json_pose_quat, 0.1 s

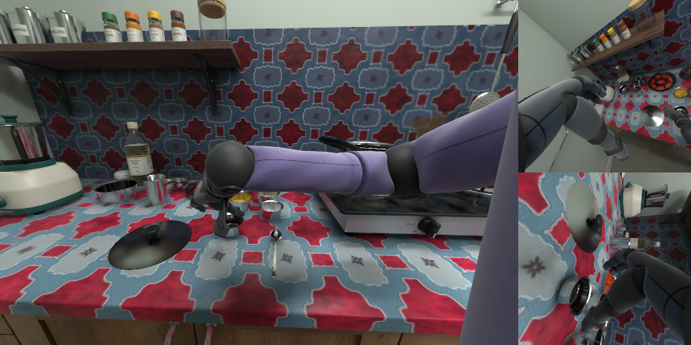R 562 -249 84, 29 -60 -74, 90 43 0, 83, tips 17 -11 104, 26 92 107, 7 92 107. L 440 -68 652, 5 0 -100, -100 0 -5, 83, tips 17 11 104, 26 -92 107, 7 -92 107. Camera 227 -64 291, 70 -65 -30, -68 -73 0
{"right": {"position": [0.562, -0.249, 0.084], "rotation": [0.304, 0.500, 0.788, -0.191], "gripper": 0.083, "thumb": [0.017, -0.011, 0.104], "index": [0.026, 0.092, 0.107], "middle": [0.007, 0.092, 0.107]}, "left": {"position": [0.440, -0.068, 0.652], "rotation": [0.020, -0.707, 0.707, -0.018], "gripper": 0.083, "thumb": [0.017, 0.011, 0.104], "index": [0.026, -0.092, 0.107], "middle": [0.007, -0.092, 0.107]}}

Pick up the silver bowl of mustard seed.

{"right": {"position": [0.562, -0.256, 0.068]}}
